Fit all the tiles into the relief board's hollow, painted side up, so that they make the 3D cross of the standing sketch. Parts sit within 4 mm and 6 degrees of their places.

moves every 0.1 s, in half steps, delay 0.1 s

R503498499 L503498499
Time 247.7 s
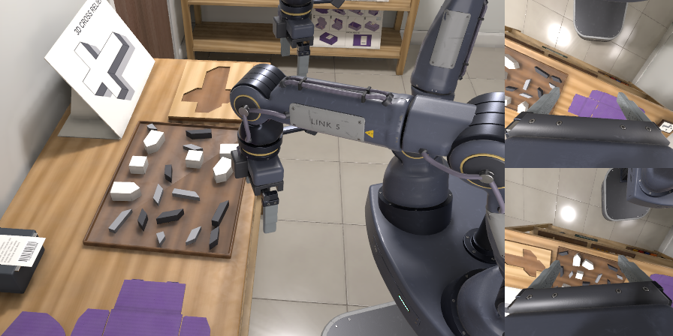C544 R522655493500600500525500403110e598590476 L502663397500600500525500403110e571596360

B502496500
B506485501
B512472502
B517460502
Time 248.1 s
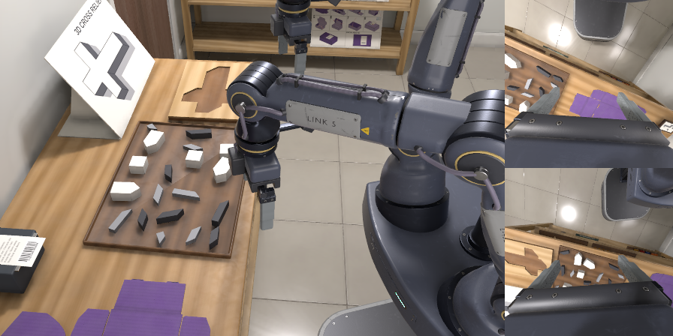C544 R519654496500600500525500403110e596590478 L500663400500600500525500403110e569596362

B521452502
B522449503
B521449503
R504498498 B519455503
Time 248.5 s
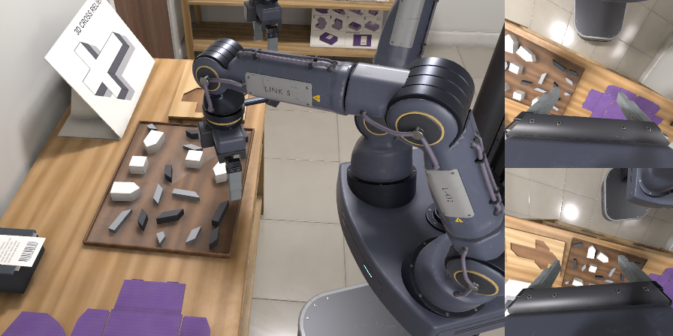C544 R504655514500600500526500403110e582590495 L486663418500600500526500403110e556596379

L504498498 B515466502
B509478501
hold
hold
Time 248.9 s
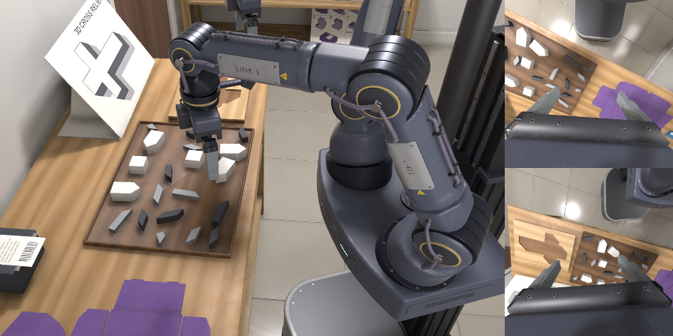C544 R495655525500600500526500403110e572590509 L477663428500600500526500403110e547596392

hold
hold
hold
hold
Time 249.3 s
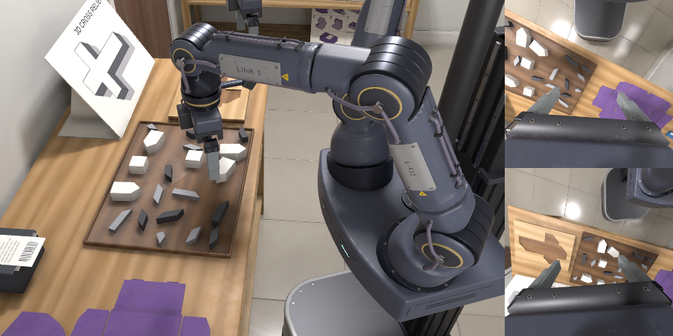C544 R495655525500600500526500403110e572590509 L477663428500600500526500403110e546596392

hold
L504498498
hold
hold
R498508485500496500460 L512498489
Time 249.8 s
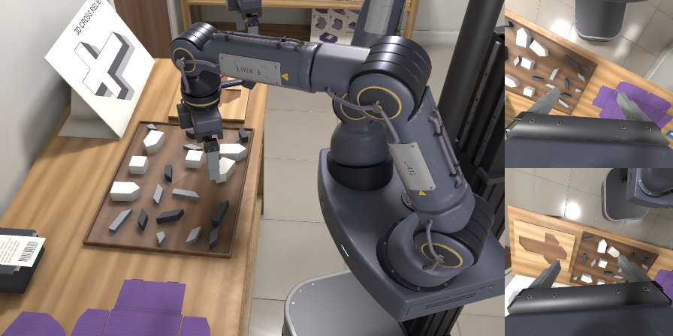C544 R495655525500600500526500403110e572590509 L477663428500600500526500403110e546596392

R492522467500490500460 L525498478
R486538444500482500460 L538498465
R478550425500476500500 L550498454
R472562409500472500460 L563498440
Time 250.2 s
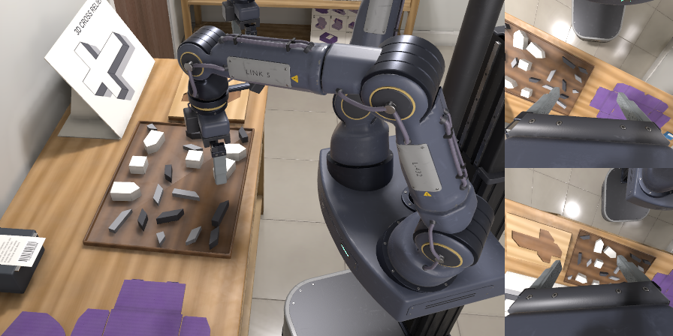C544 R493660518501600500533500406099e570590510 L482663424500600500526500403110e551594388

R468568400499470502460 L573498432
R467572394499468502460 L578498428
R469572398499468502460 L577498430
R468572397499468502470 L578498428
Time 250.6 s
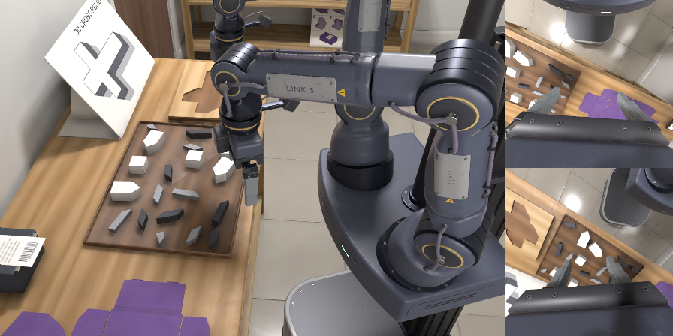C544 R487673500501600500551500414066e557590514 L494663412500600500526500403110e566589377

R467574394499466502500 L578498428
R467572394499466502500 L577498430
R466574396499468502500 L578498428
R466572399499468502500 L577498430
